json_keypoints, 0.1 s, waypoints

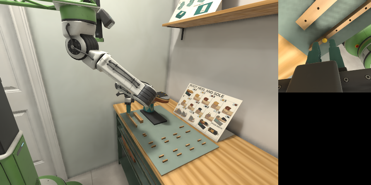R 623 171 872, 0 0 -100, -50 -87 0, 21. Base. Camera 286 -680 1365, 42 84 -35, 90 -44 2
{"arm": {"points": [623.3, 170.6, 992.2, 633.6, 188.6, 872.2, 613.1, 152.9, 872.2]}, "base": [0.0, 0.0, 0.000]}

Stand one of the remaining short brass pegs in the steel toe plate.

{"arm": {"points": [624.0, 169.6, 981.6, 634.6, 187.9, 861.7, 613.9, 152.3, 861.6]}, "base": [0.3, 0.3, 0.000]}
